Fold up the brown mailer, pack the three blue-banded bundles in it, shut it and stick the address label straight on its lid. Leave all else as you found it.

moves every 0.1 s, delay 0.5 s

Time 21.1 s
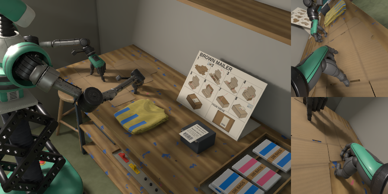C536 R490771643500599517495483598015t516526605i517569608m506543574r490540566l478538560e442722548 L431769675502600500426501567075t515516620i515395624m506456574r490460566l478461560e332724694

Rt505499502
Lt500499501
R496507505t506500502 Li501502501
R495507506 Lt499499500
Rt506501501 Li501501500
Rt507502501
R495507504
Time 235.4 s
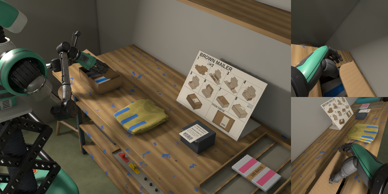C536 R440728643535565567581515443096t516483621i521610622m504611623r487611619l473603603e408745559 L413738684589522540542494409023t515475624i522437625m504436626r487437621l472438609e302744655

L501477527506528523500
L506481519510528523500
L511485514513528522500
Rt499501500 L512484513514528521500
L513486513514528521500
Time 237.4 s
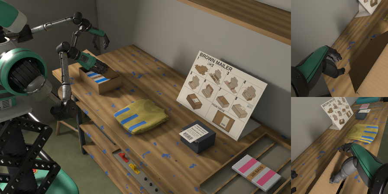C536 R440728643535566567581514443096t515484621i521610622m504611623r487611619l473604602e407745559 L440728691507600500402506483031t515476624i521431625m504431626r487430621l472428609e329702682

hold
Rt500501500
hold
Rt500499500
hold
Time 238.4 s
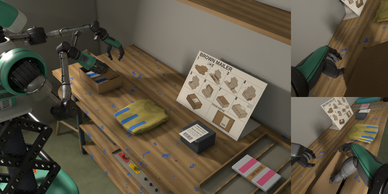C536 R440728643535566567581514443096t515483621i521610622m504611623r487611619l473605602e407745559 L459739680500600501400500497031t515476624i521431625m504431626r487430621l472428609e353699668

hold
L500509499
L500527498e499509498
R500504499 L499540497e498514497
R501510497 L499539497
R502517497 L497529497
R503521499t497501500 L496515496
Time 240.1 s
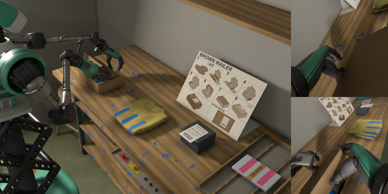C536 R443740644535565567581515444096t513481620i521610622m504611623r487611619l472607601e406747553 L458755678500600501400500497028t513473624i521431625m504431626r487430621l472428609e351706667

R496513496t502501501 Lt505505500
R495513496t502499500 Lt505506500
R495510496t501497500 L500492500
L501475501500501500500t502502500
L493466498500508500500t501501500
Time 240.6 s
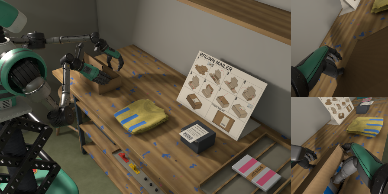C536 R442746643535565567581514443096t513486621i521610622m504611623r487611619l472607601e405749550 L458755678500600500400500498029t514474624i521431625m504431626r487430621l472428609e351706667

Rt500500499 L479471492500519500500t498497500
L468481487500527500500t497496500
L464484485500530500500t497497500
Rt500499500 L464486482500530500500
L465488479499530500500e482501511
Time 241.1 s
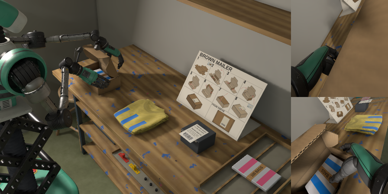C536 R441750642536566567581514443096t515484621i521610622m504611623r487611619l472607601e403750547 L458750678500600500400500499034t518480624i521431625m504431626r487430621l472428609e351705667

L466490476499530501500
Rl500499500 L468489476499530501500
Rl500501499 L473497479499524501500
L481509485499513501500
Rl500502498 L489515491
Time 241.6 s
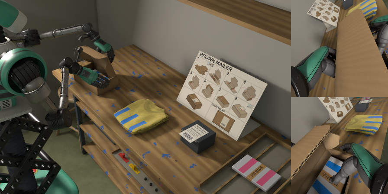C536 R440750642536566567581514443096t515484621i521610622m504611623r487611619l472607601e403750547 L443740671501600501410500544029t513475624i521431625m504431626r487430621l472428609e341706675

L495512495i501495502
Li501494502
Rl499504497
Li502493501
R499499499 L501502500i502492501
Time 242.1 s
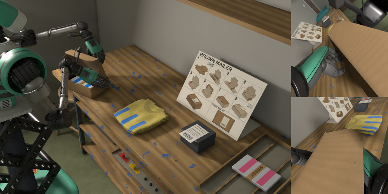C536 R440750642536565567581514443096t515483621i521610622m504611623r487611619l473605602e403750547 L430739662501600500432501573028t515476624i520435624m504431626r487430621l472428609e335707677

R496494490e504501493 L505497508
R493488479499500499500t500503502m500497502r500499501l499497502e505501486 L508489518i502492501
R494481468497500495500t500508503m500492502r500493503l499492504e504501480 L503475527i501497500
R497476462494501491500t500513503m500488502r500489502l499490505e493503478 L494464532i499503500
R498474459493501489500t500512502m500489501r500489501e481507478 L488462534501497500500
R498475460492501489500t500506501m500489501r500489500l500499501e473508479 L488464533500492499500
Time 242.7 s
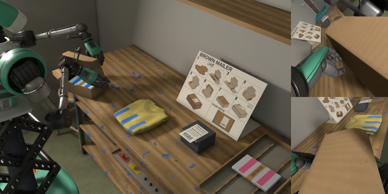C536 R440750641536565567581514443096t515483621i521610622m504611623r487611619l473605602e403750547 L429741662500600500432500574029t515476624i521433625m504431626r487430621l472428609e334708678

R495483470489496491500t500501500m500488500r500488500l500497501e473507483 L491472531499481498500
R491490484486490494500t500503500m500488500r500487500l500492502e475505489 L494477528499472497500
R486499498483484497500t500508500m500488500r500487500l500491502e482503495 L495482527499466497500
R482504507482480500500t500512500m500488500r500487500l500489501 L496482527498465497500
R480506511481478501500t500512500m500488500r500488500l500487500 L496482527498465497500
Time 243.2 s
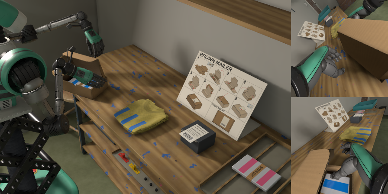C536 R438740624543565562582501442092t515497624i521610622m504598625r487599621l472595607e401751538 L428727676500600500431500572031t515476624i521429626m504431626r487430621l472428609e336701680

R480507512480478502500t500511500m500495500r500495500l500489500 L496484525498466497500
R480507513480478502500t500511500m500495500r500495500 L490489520494467495500
R480507513481477501500t500510500m500497500 L482496515490468493500e464504506
R479506512484476498500t500501500i500497501m500498500r500512500l500511501 L477500513487468492500
R478506511488474494500t501510498i500490504m500495499r500511500l500512500 L476500511486469491500
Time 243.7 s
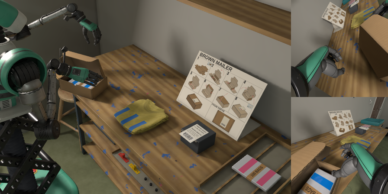C536 R431738620534578552592482466073t515506624i521610622m504579626r487579621l472583609e392753533 L425716690506600499405506529031t515476624i521430626m504431626r487430621l472428609e325698685

R479505510492473492500t500502500i500496503m500499500r500496500l500497499e517494485 L478500510486469491500
R479506509494472491500t500503500i500493502r500493500e520493482 L478501509487469492500
R479505509495472491500i500490501r500495500l500491500 L479502507488469491500
R479505509495472491500i500489500r500496500 L479505503489469489500
R479504509494472491500i500493499 L480508495493469487500
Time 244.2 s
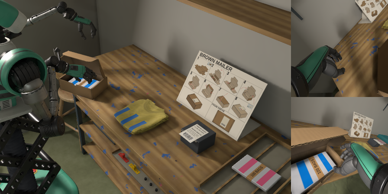C536 R420742625518592535597478510056t515518624i521608622m504572625r487579622l472581610e396753537 L418712699518598491405515472031t515476624i521430626m504431626r487430621l472428609e310699688

R479505509494472491500i500493499r500497500 L482511488497468486500
R479505509495472491500i500489500 L484512483499468485500
R480505509495473492500i500488500 L487511483499471485500
R487503506497482495500i500488500 L491507489499481490500
Ri500492500
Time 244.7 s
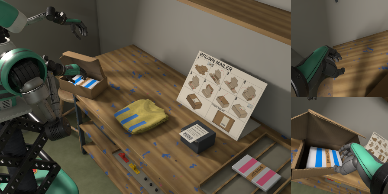C536 R410745630517593532576468556044t515522624i521592626m504571625r487573622l472574610e405750530 L408713702542590487436519425031t515476624i521430626m504431626r487430621l472428609e293701686

Rt501513497i500496499m500497499 L500500500500498500500
Rt499500500i500498500m500501500 L501500500
Rt500501500i500498500m500499500
Rt499493501i500497500m500502500
R499503499497501502500i500497500m500501500e502499505
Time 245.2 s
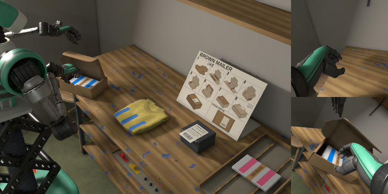C536 R401748634516594530543466583036t515523624i521577625m504571625r487572622l472573610e413746527 L402717696561578509479527406031t515476624i521430626m504431626r487430621l472428609e286708682

R498509499491501505500
R498516499486501507500
R499520499484500508500
R499516499488500507500
R500508500
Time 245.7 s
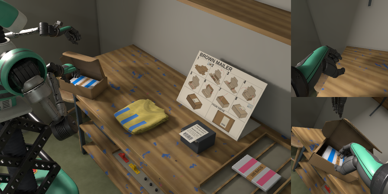C536 R401748634516594530544466583032t515525624i521572625m504571625r487572622l472573610e414746527 L403717696561579509480527406031t515476624i521430626m504431626r487430621l472428609e286709682

R499502500498500501500
hold
R500500499t500504500i500495500m500495500r500495500l500496500
hold
Ri500495500m500495500r500495500l500495500
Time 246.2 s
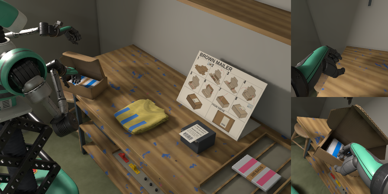C536 R400755632505599510547489587033t515523624i521571625m504571625r487572622l472573610e413746533 L403718696561579509480527406031t515476624i521430626m504431626r487430621l472428609e286709682

Rt500503500i500495500m500495500r500495500l500495500
Rt500503500i500495500m500495500r500495500l500494500
Rt500503500i500495500m500495500r500495500l500494500
Rt500503500i500495500m500495500r500495500l500494500
Rt500503500i500495500m500495500r500495500l500494500
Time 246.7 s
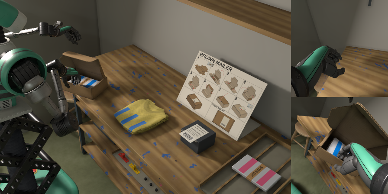C536 R400756632505599509547490588026t515526624i521566625m504567625r487567622l472570610e413747534 L403717696561579509480527406031t515476624i521430626m504431626r487430621l472428609e287709682

Rt500504500i500495500m500495500r500495500l500494500
Rt500504500i500495500m500495500r500495500l500494500
Rt500504500i500494500m500495500r500495500l500495499
Rt500504500i500499499m500500499r500499500l500498499
Rt500504500i500501499m500501499
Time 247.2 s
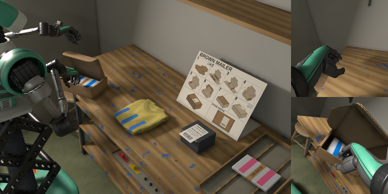C536 R400756632505599509547490588014t515530624i521559625m504559625r487560622l472561610e413747534 L403717696561579509480527406031t515476624i521430626m504431626r487430621l472428609e286709682

R499500499t500504500
Rt500504500
Rt500504500
Rt500504500
Rt500505498i500497499m500499499r500498499
